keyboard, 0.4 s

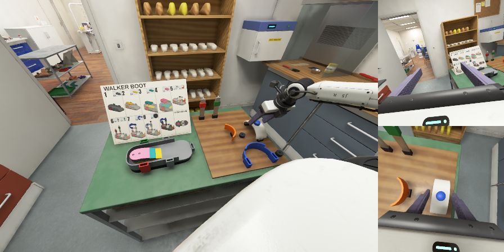R 371 434 522, -8 91 40, 98 0 20, 72. L -490 165 -66, -6 7 100, 100 6 6, 128. Base. Head -35 42. Camera 525, 0 67 75, 100 0 0

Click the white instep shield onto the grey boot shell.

R> f18 s1
